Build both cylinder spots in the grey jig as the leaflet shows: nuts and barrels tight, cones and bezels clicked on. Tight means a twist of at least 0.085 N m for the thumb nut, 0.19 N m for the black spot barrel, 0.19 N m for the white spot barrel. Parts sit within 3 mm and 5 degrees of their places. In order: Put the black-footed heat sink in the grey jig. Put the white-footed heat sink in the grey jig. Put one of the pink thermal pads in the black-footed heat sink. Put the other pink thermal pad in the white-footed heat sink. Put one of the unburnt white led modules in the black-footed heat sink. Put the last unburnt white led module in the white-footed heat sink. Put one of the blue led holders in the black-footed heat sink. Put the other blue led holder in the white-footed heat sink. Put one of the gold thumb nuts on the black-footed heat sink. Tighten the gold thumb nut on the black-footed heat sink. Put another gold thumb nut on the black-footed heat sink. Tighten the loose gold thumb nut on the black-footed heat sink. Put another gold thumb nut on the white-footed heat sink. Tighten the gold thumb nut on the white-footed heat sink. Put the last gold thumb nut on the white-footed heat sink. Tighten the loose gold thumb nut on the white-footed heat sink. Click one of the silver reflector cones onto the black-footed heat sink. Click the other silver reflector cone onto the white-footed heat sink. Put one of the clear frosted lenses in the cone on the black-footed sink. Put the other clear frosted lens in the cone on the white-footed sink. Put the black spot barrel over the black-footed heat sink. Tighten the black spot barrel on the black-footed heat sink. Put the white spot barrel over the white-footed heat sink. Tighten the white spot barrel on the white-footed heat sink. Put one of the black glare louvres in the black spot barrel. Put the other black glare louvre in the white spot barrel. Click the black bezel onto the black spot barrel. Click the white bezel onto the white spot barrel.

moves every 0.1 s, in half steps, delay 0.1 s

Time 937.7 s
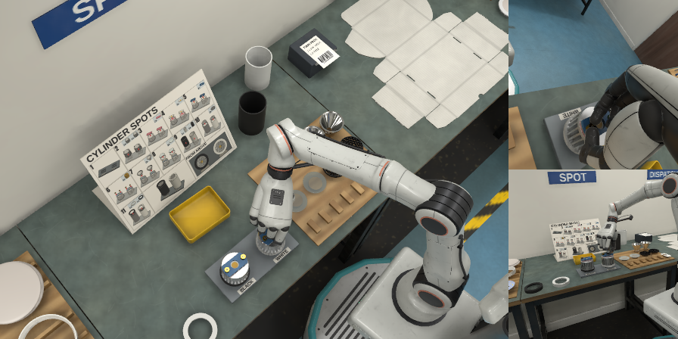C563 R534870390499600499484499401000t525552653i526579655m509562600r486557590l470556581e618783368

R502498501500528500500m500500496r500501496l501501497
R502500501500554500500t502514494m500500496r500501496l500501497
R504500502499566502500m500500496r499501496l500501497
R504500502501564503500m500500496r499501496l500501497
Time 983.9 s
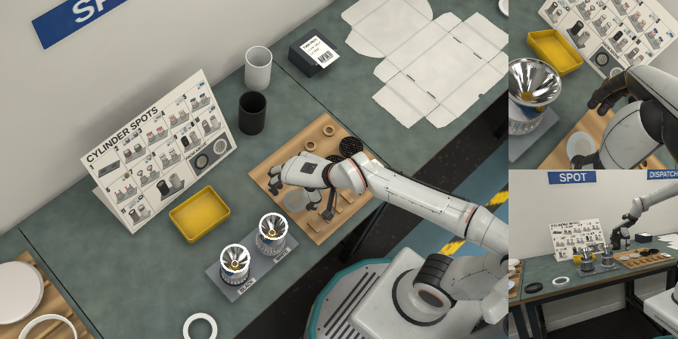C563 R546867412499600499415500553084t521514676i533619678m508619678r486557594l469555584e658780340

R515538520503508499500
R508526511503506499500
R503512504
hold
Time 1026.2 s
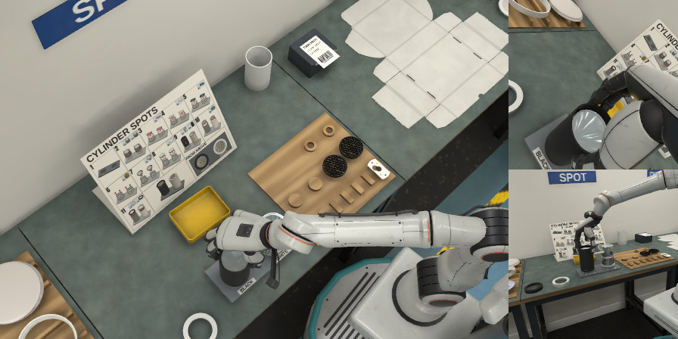C563 R505856363499600498408500540077t520517677i534615678m509615678r486561580l469559572e640778352

R502500501502566496500
R500500500502574496500
R501500498502584496500
R501498498502590496500
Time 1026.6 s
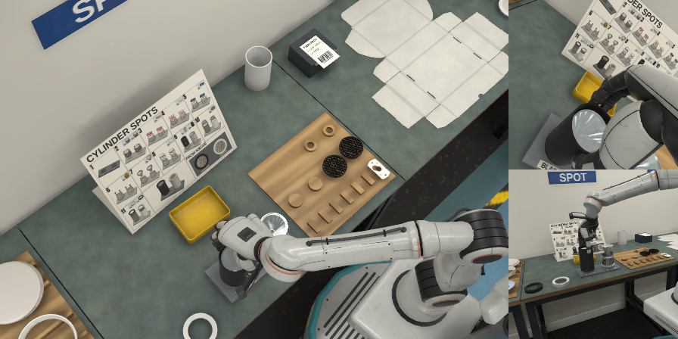C563 R505856363499600498442501581077t521517677i534615678m509615678r486561580l468560572e633778351

R500498500502590496500
R500498500502590496500
R500498500500590496500
R500500500499586497500
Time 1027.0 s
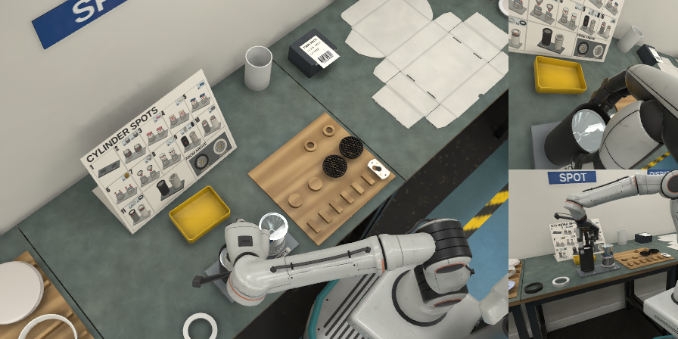C563 R505856363499600499507501600077t521516677i534615678m509615678r486561580l468560572e613783347

R500498500499582497500t503526497i498487499m500489498
R502500501500560496500t501512499i499494499m500495499
R500500500499526497500t500499500i501500500m500500501
Ri500501500m500501500
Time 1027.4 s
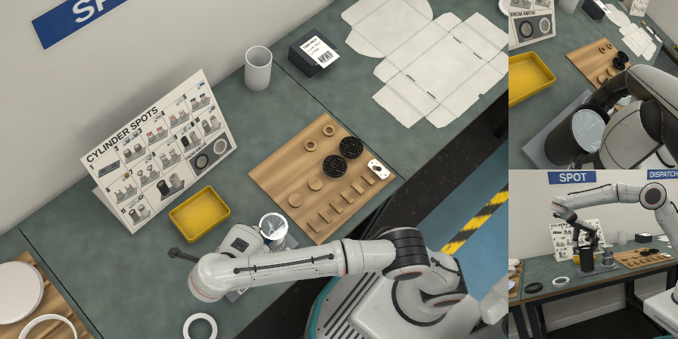C563 R505857363500600500555501584078t521516677i534615678m509615678r486561580l468560572e595792345

Rt500499500i500501500m500501500
Rt500499500i500502500m500502500
Rt500497500i500503500m500503500
Rt501496500i500504500m500505500r500498506l500500503
Rt500498500r500498505l501497507
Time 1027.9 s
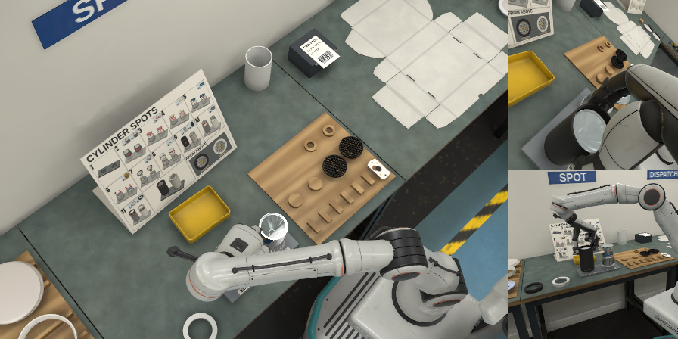C563 R505857363500600499555501584084t521513677i534618678m509618678r486561580l468560572e593792346

Rm500502500r500496506l502495506
Rr500498507l501498506
R504498502500480500500t500501500r500499506l500501504
R504498502500448500500r500501505l500501504
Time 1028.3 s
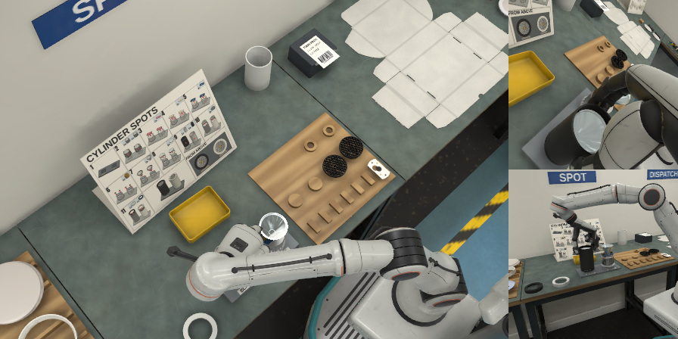C563 R505857363500600499555501584089t521511677i534621678m509621678r486557588l470555580e594792346

R504496502499428502500r500500503
R502494501499418502500r500500502
R503494499501412503500l501499501
R503496499500410504500
